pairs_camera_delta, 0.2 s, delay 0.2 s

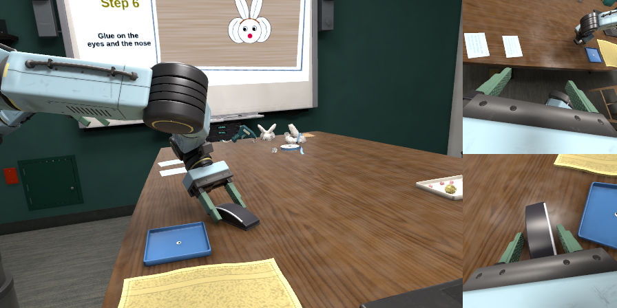R -5 133 686, 53 76 -37, -74 20 -64, 67. L -449 -106 983, 78 62 -1, -9 10 -99, 110. Camera 298, -7 -97 -22

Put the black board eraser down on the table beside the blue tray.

R: position x=-18 y=-43 z=+7 grip=+42 | L: position x=+0 y=+0 z=+0
